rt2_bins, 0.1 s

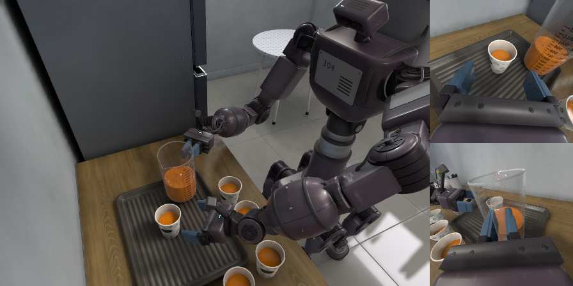R 718 -12 154, 77 64 0, 64 -77 1, 17. L 780 210 112, 66 -66 -35, -71 -71 0, 94. Camera 916 635 777, -32 -69 -65, -91 41 0

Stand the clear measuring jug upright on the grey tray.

0 128 128 123 128 128 128 255 126 129 132 128 128 128 0
